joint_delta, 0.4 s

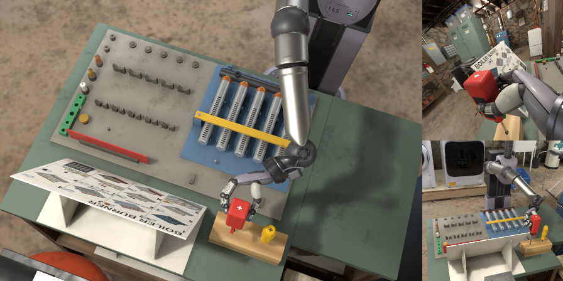R joints 108 -7 28 46 70 62 6, 764 -95 231, 94 0 -35, 0 -100 0, 36, tips 13 11 104, 18 59 106, 4 60 105, -10 61 101. Torso joints 819. Base. Camera 1069 -79 1344, -37 -11 -92, -33 94 3

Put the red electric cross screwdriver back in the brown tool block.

R445490484475477493537485t504531492i500486496m501487495r500498500 B500500500
